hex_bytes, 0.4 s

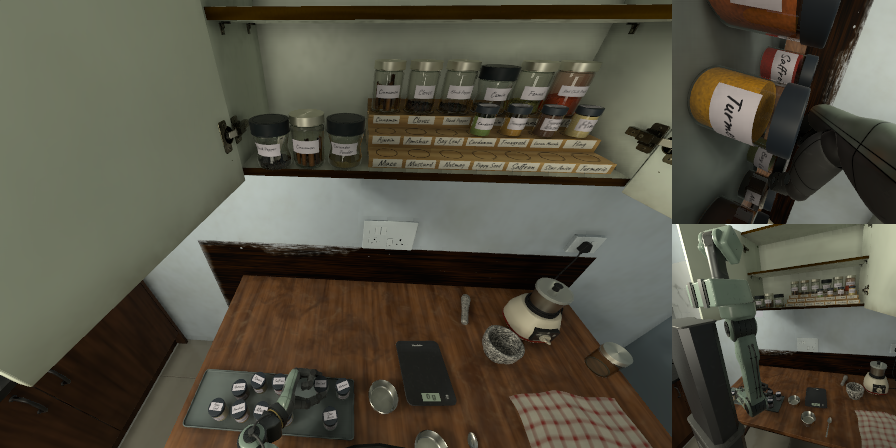R -55 939 324, 86 43 27, -30 0 96, 23, tips 20 26 149, 20 86 150, 8 52 77, -13 50 70. Base. Head 24 38. Camera 1004, 0 62 79, 100 0 0

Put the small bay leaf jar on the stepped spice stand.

62880F727800800800E9C7D87108537DA8DF84F8007FF7F08008197E8800800800800800
